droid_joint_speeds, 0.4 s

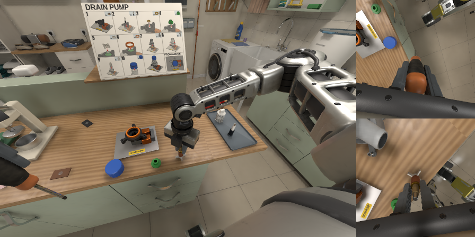R joints 92 39 -109 121 83 -74 131, 350 -125 63, 0 0 -100, -76 -65 0, 19. L joints 112 59 -79 131 -59 104 125, 280 200 287, -2 -1 -100, -74 67 1, 29. Torso joints 455. Base. Head -20 44. Camera 117 -28 472, 68 -25 -69, -34 -94 0

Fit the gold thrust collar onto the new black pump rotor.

[0.14, 0.02, 0.03, 0.04, 0.15, -0.05, -0.01, 1.00, 0.02, -0.01, 0.01, -0.02, 0.02, 0.02, 0.00, 1.00, -0.009, 0.000, 0.000, 0.000, 0.00, 0.00]
